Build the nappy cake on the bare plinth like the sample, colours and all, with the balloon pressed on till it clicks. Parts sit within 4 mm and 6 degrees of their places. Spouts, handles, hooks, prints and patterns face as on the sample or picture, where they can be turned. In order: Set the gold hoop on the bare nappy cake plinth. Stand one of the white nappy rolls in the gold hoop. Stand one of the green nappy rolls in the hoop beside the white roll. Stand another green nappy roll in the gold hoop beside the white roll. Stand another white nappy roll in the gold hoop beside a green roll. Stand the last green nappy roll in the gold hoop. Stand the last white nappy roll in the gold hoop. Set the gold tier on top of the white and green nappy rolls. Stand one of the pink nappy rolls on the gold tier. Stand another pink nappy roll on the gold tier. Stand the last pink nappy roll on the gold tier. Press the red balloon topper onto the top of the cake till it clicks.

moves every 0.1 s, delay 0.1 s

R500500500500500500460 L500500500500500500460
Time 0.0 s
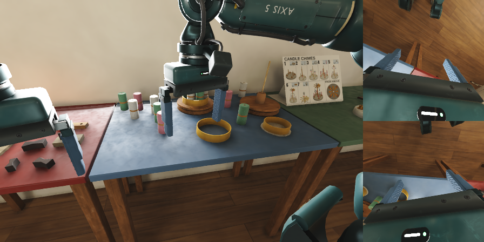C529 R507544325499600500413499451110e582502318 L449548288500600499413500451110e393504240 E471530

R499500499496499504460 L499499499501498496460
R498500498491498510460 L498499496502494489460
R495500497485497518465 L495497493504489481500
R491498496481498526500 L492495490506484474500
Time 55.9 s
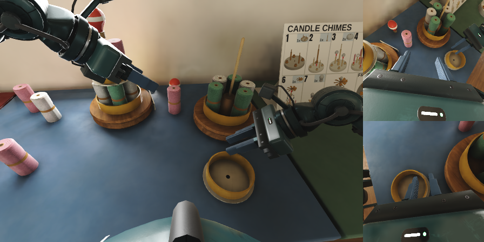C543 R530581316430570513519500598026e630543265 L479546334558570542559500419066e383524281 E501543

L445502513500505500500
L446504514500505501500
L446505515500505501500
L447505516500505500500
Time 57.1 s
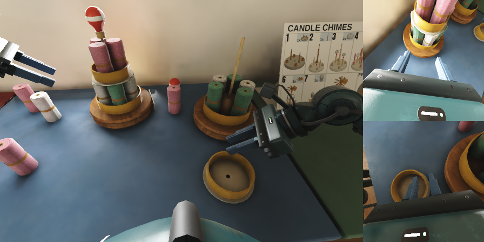C543 R530581316430570513519500598026e630543265 L410555354563570534548499412066e372535262 E501543

L456520512
L465518508
L476514505
L486508503
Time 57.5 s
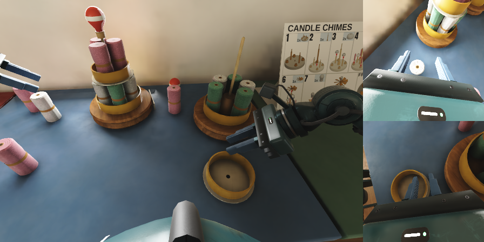C543 R530581316430570514519500598026e630543265 L392563358563570534548499412066e374536267 E501543

L494504502
hold
hold
hold
L500508500
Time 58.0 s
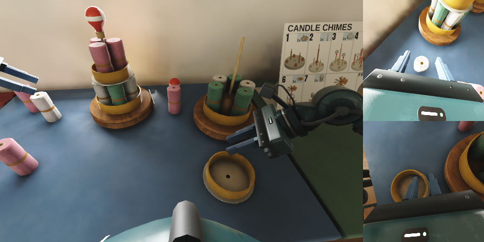C543 R530581316430570513519500598026e630543265 L390565359562570534548500412066e374537269 E501543

L499517500
L499521500
L500519499500500500476
L500514499
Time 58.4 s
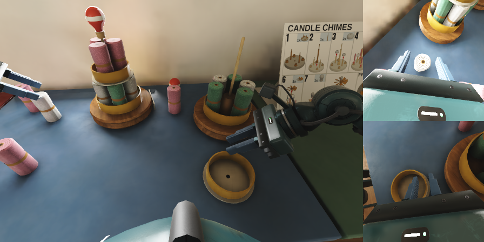C543 R530581316430570513519500598026e630543265 L390571359562570534548500412066e374539268 E501543

L500508500
hold
hold
hold
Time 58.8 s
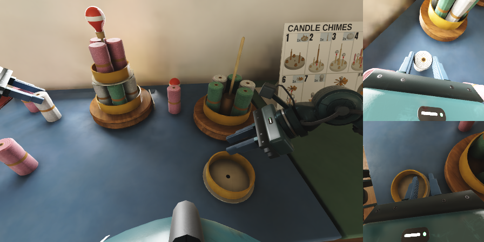C543 R530581316430570513519500598026e630543265 L390575359562570534548500412045e374540268 E501543

hold
L500500500500500500496
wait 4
L501489500
L504478498
L514470494e498489492
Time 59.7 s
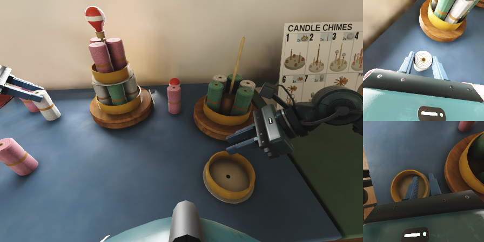C543 R530581316430570513519500598026e630543265 L390571359562570534548500412045e374539268 E501543

L525468489
R500500500 L536472486
L543478484
L547484483
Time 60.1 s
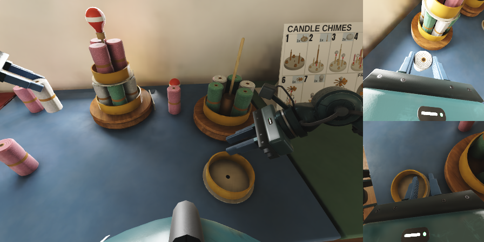C543 R530581316430570513519500598026e630543265 L402560354562571534548500412045e372536263 E501543

L549487483
L551489485
L551489486500501500500
L552489487500506500500
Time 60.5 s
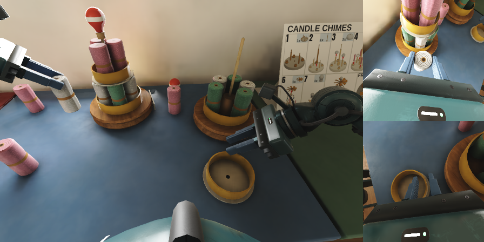C543 R530581316430570513519500598026e630543265 L424554347562571534548500412045e370536259 E501543

L553489487500510499500e507492517
L553490488500512499500
L553489490500512500500
L553488492500512500500
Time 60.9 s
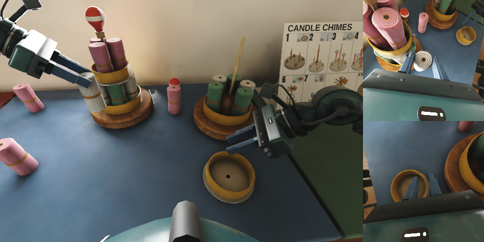C543 R530581316430570513519500598026e630543265 L447550342566571525535500406045e373533265 E501543

L553487493500512500500
L553487494500512499500
L553486495501512499500
L552486497501512500500e529488534
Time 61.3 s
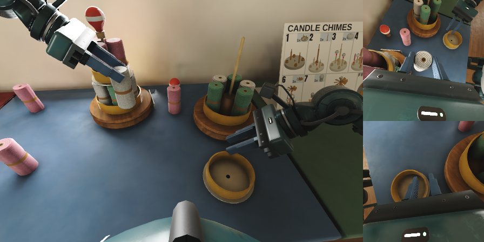C543 R530581316430570513519500598026e630543265 L470544339570571512518500402045e381529279 E501543

L552485499500512500500e534485534
L552485501500512500500
L551486503500512499500
L551486504500512499500
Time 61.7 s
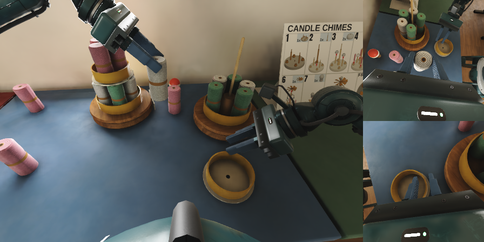C543 R530581316430570513519500598026e630543265 L492538339571571499499500400045e395524294 E501543

L552488506500511500500
L552489507501511500500
L551493508501511500500
L550498510500511500500
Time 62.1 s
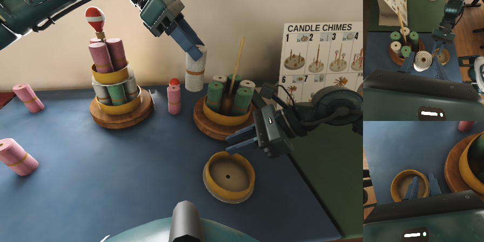C543 R530581316430570513519500598026e630543265 L514533342569571487482500402045e416520306 E501543

L548504510500511499500
L539509507500509499500
L528511505501507500500
L516508504501504500500
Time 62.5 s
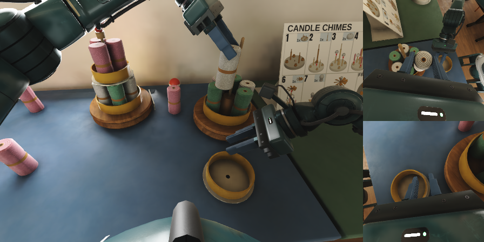C543 R530581316430570513519500598026e630543265 L533535345567570476467500406045e441520311 E501543

L508505502
L503502501500500500500
hold
hold
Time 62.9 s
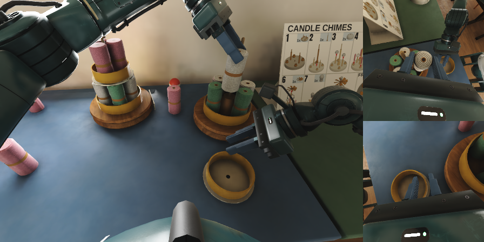C543 R530581316430570513519500598026e630543265 L536537346566571475464500407045e447521312 E501543

hold
R500509500 L499506500
R500517500 L500513499500500499500
R500521500499500500500 L500520500
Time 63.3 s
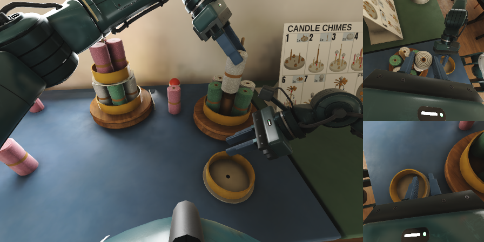C543 R530583316430570514519500598026e630544265 L536539346566571475464501407045e447522312 E501543

R500519500499500500474 L499524500e493508503
R500513500 L500529500e494511503
R500508500 L500532500
L499528501
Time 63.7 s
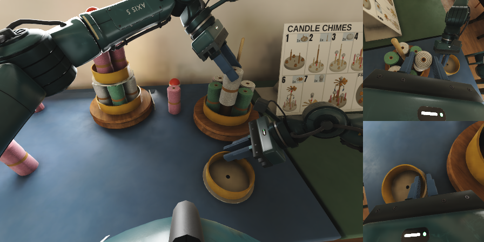C543 R530590316430570513519501598012e630546265 L536550346567570475464500407045e444527313 E501543

L499521500
L500517500
L500516500
L500516500
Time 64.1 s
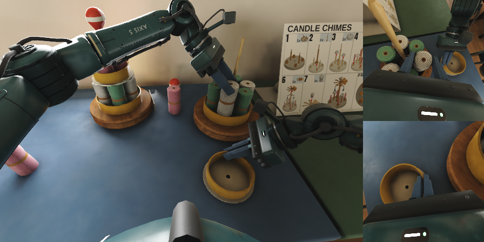C543 R530591316430570513519501598004e630547265 L536559346567570475464501407045e442532313 E501543

L500514500
L500511501
L500507500
L500503500
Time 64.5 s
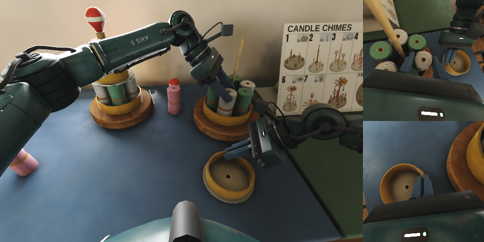C543 R530591316430570513519501598004e630547265 L536565346567570475464501407045e441536313 E501543

hold
hold
L500501500501500501510
hold
L500500500500500500500
